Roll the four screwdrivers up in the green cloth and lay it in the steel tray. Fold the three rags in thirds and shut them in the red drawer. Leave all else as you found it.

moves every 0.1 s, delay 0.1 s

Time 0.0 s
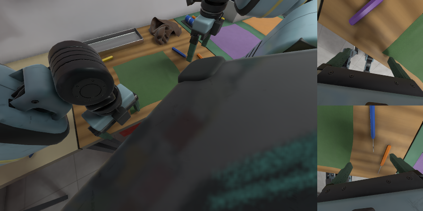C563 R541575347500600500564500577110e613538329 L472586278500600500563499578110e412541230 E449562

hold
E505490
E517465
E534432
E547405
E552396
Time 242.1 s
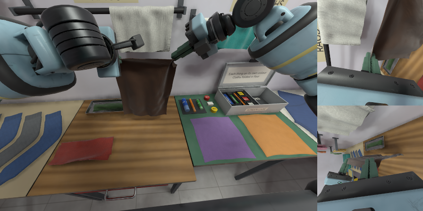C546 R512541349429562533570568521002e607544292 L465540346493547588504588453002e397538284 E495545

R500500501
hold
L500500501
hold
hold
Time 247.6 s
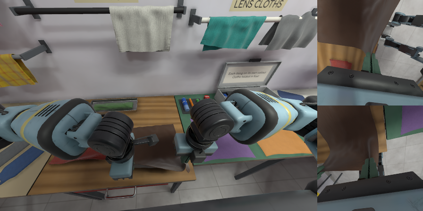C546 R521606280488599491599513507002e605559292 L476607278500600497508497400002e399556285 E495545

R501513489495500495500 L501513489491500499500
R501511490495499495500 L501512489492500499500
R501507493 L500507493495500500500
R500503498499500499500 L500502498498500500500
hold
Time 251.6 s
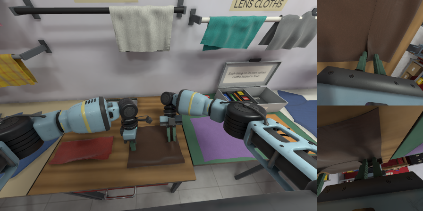C546 R515632313505572431600500507015e568570301 L470632308502596473508473404020e403567285 E495545

R499501508510500501500 L500502508512500500500
R500501509511500500500 L499502509512500501500
R500500509512500500500 L499501510513500501500
R499500509511500501500e509489502 L499501510512500501500
R499501509510500501500 L499501509509500501500
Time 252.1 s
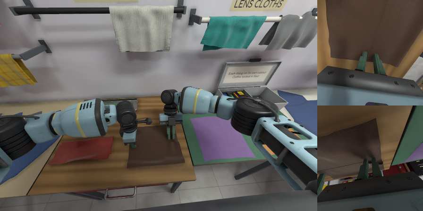C546 R515632317504584445600500507012e572567301 L470633312501600493508493401020e401566284 E495545

R499500508510499501505 L500500509505500500503
R500498507510498502500 L499498508502500500500
R500497506509496503506 L499496508501500500504
R500495505508494503500 L500495507
R500494505507492504508 L500493507500500500507
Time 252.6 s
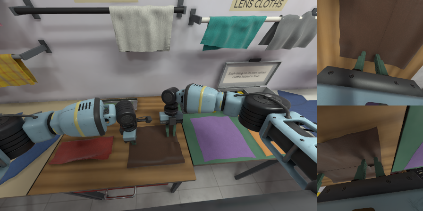C546 R514632321503592461599502512023e577563302 L470632317500600500508500400027e400565284 E495545

R500493505507489505500 L499492507
R499493505507487505509 L499492507500500500507
R499492505507486504500 L500491507
R500492504507486504506 L500491507500500500505
R500493504506485504500 L499492506
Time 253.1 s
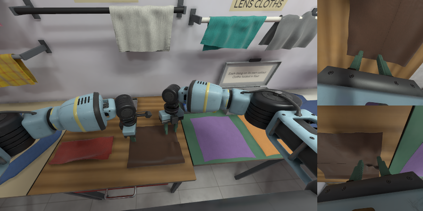C546 R514628323502597474594507534045e581559301 L469627320500600500508500400046e401563285 E495545

R500495504505485504500 L499494505e502493502
R499496505504486504500 L499496505
R500498505504486503500 L500498505
R500500504504487503500e503496500 L500500505
R500500504504487502503 L499500505
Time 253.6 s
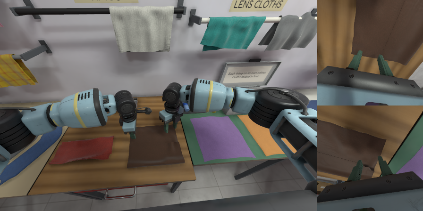C546 R514626326501599484579509560046e583557301 L469625323500600500508500400046e402561286 E495545

R500500504504486502500 L499500504
R500500504503486502500 L499500504
R500500505503486502500 L499500504
R500501505503486502500 L499500504
R500501504503485502500 L499500504
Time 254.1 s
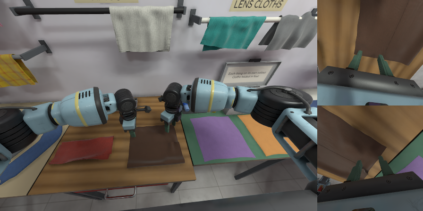C546 R514626328501600490563507578049e584557301 L469625325500600500508500400046e403561286 E495545

R501501504503485501500 L499501504
R501501504503485501500 L499501504
R501501505503485501500e502496500 L499501503
R501501504503484501500 L499501503
R501501504502484501500 L499501503
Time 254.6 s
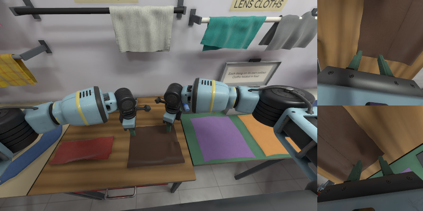C546 R514626330500600496538503592049e585556301 L468625327500600500508500400046e403561286 E495545

R502502504502484501500 L499502503
R502502505502484500500 L499503503
R501502505501483500500 L499503502
R500503504501483500500 L498503502
R501503504501483500500 L498503502
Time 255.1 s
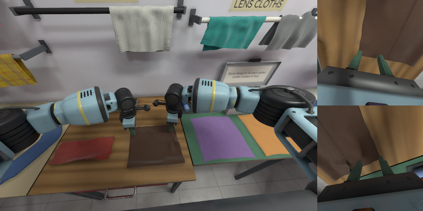C546 R515627333500600499508501600049e585556301 L468627329500600500508500400046e404562287 E495545

R501503503500487500500 L499502501
R501501501500494500500 L500501500
R500500500
hold
R500500500500500500500
R500502500 L500502501
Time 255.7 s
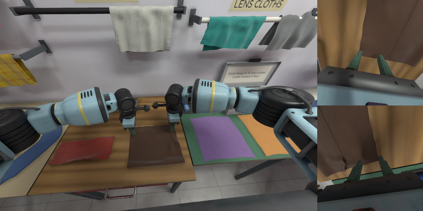C546 R515628334500600500493500600049e585556301 L467627329500600500508500400046e404562286 E495545

R500505499e500499500 L500505501
R500508499500500500497 L500508501
R500509498 L499509502
R500510498 L499510502500500500497
R501509499 L500509502
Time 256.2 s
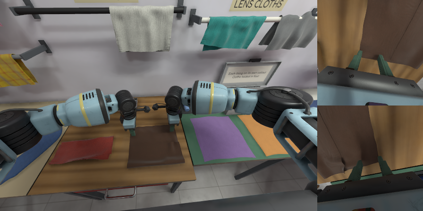C546 R515631333500600500492500600046e584557301 L467630330500600500508500400046e404563286 E495545

R501506499 L500506502
hold
hold
hold
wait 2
R500502500 L500502500
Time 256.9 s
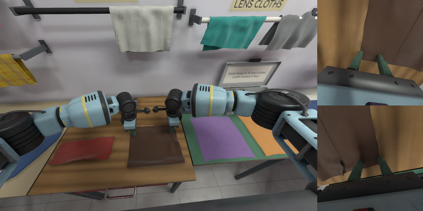C546 R516634332500600500492500600046e585559301 L467633330500600500508500400043e405565286 E495545

R500504500 L500504500
R500506500 L500505500
R500505501 L500505500
R500503500
R499501500500500500497
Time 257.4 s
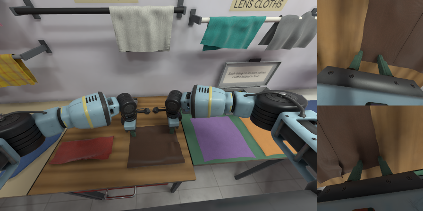C546 R516636333500600500492500600046e584560301 L467634331500600501508501400043e405566286 E495545

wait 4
R500502500
R500503500
hold
hold
R500503500500500500493 L500503499499500500492
hold
hold
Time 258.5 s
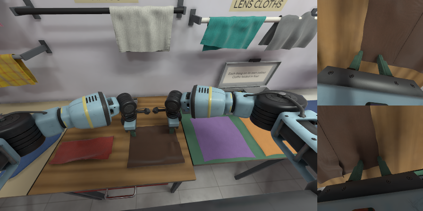C546 R515636333500600501493499600036e584560301 L467634331500600500508500400036e405566286 E495545

hold
R500503500499500500492 L500504500500500500493
hold
hold
hold
R500503500500500500494 L500503499499500500493
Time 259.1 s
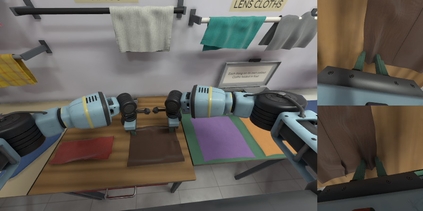C546 R515636333500600500493500600028e584560301 L467634331501600501508501400028e405566287 E495545

hold
hold
hold
R501503500500500500492 L500504500500500501493
hold
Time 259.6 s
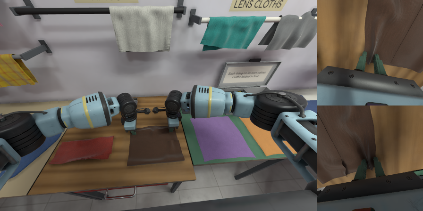C546 R515636333500600500493500600016e584560301 L467634331500600500508500400015e405566286 E495545

L500503499499500500500
hold
R500503500499500500495 L499504499499500500494
hold
hold
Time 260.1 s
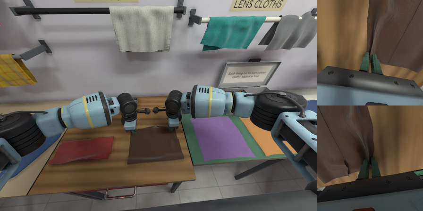C546 R515636333499600500493500600009e584560301 L467634331500600500508500400008e405566287 E495545

L500503500500500500500
R501503500500499499495 L500503500500500500495
R501503500500499500495
R500503500500500500500
hold
hold
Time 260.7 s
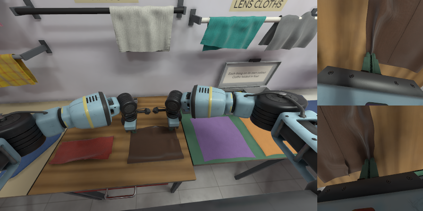C546 R515636333500600500492500600003e584560301 L467634331500600500508500400002e405566287 E495545

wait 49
R500496500501500500500 L499498499501500500500
R501490499502500500500 L499492498502500500500
R500485497504500500500 L500487497504500500500
R500485495505500500500 L501486495505500501500e493489499
R500486494505500501500 L501487494505500501500
